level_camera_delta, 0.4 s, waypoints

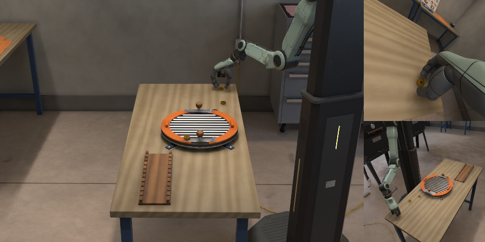R 213 1105 2617, 0 100 0, -89 0 46, 37, tips 20 28 148, 30 84 150, 8 84 150, -13 48 80. Base. Camera 1140, 0 45 89, 100 0 0

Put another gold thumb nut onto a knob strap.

R500516500501500500501t500500500i500500500m500501500r500500500 B500500500
